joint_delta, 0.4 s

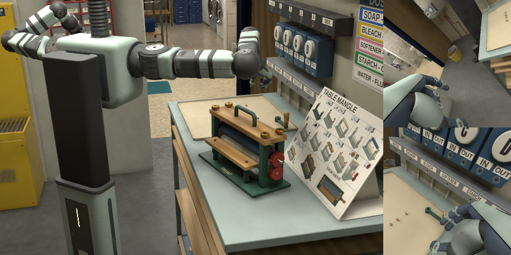R joints 97 85 94 113 67 16 -15, 486 -396 1078, 21 41 -89, 75 -65 -12, 28, tips 13 19 104, 20 60 105, 5 60 105, -8 34 55. L joints 140 91 75 131 84 0 -49, 395 357 1143, 4 -6 -100, -100 3 -4, 32, tips 12 -11 105, 18 -81 105, 5 -30 61, -11 -81 102. Torso joints 817. Base. Camera -1125 -1061 1605, 79 48 -38, 51 -86 -3

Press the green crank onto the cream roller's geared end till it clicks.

R464319428266477585402490t500504499i499497500m500497500r500500500 L500500500500500500500499t500500500i500499500m500500501r500500500 B500500500
